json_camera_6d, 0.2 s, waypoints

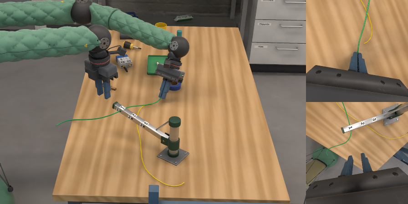R -167 -30 1648, 4 81 58, 75 36 -56, 25. L 39 -27 1995, -31 94 14, -81 -34 48, 2. Camera 1956, 2 -83 -55
{"right": {"position": [-0.167, -0.030, 1.648], "rotation": [0.663, -0.456, 0.594, 0.748, 0.363, -0.556], "gripper": 0.025}, "left": {"position": [0.039, -0.027, 1.995], "rotation": [-0.498, -0.032, -0.867, -0.811, -0.338, 0.478], "gripper": 0.002}}

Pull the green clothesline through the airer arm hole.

{"right": {"position": [-0.167, -0.030, 1.648], "rotation": [0.663, -0.455, 0.594, 0.748, 0.362, -0.557], "gripper": 0.025}, "left": {"position": [0.039, -0.026, 1.995], "rotation": [-0.499, -0.036, -0.866, -0.811, -0.332, 0.482], "gripper": 0.042}}
